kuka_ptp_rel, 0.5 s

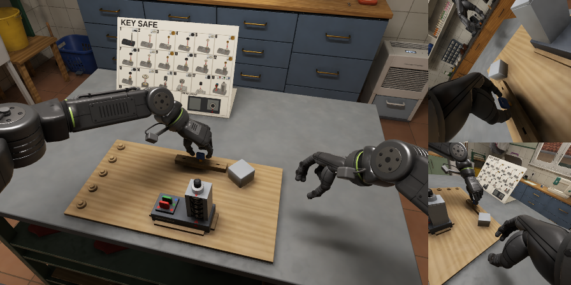R joints 112 72 -122 103 120 -41 -2, 508 -267 141, -17 37 -91, 91 42 0, 34, tips 12 16 104, 20 63 105, 5 63 105, -8 34 55, -18 33 50. L joints 84 18 -97 60 117 -50 -63, 621 4 59, 17 0 -98, 0 100 0, 19, tips 13 -17 105, 12 -61 105, 5 -37 62, -8 -34 55, -18 -33 50. Torso joints 724. Base. Camera 82 -174 638, 70 18 -69, 24 -97 -1

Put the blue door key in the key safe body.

R: GRIP(33.9)
L: GRIP(7.7)
L: SET_thumb({thumb_x 0.9, thumb_y -8.4, thumb_z 0.0})
L: SET_index({index_x 1.1, index_y 9.9, index_z 0.2})
